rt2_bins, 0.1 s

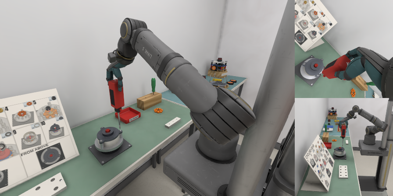R 380 233 285, 1 0 -100, 100 4 1, 36, tips 13 14 104, 19 62 105, 3 63 105. Base. Camera -71 489 453, 67 -63 -39, -68 -73 -1

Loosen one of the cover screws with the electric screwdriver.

0 128 128 126 128 129 128 188 128 128 128 128 128 128 128 128 128 128 128 128
